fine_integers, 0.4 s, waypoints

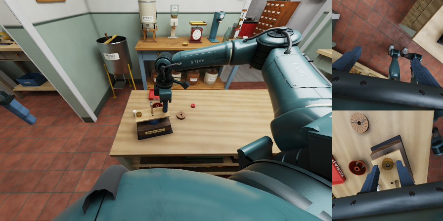R 464 -176 159, 1 0 -100, -94 33 0, 38. L 421 292 300, 0 0 -100, 0 -100 0, 110. Base. Head -23 46. Camera 104 -31 529, 64 -27 -72, -39 -92 0
46358,-17610,15889,-18100,25586,-12,3799,42082,29201,29974,-31413,-16,3,11000,0,0,0,-3979,7988

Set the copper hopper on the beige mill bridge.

53974,-17556,16889,-20710,23515,8,3099,42080,29202,29909,-31413,-15,3,11000,-38,10,-2,-3968,7985
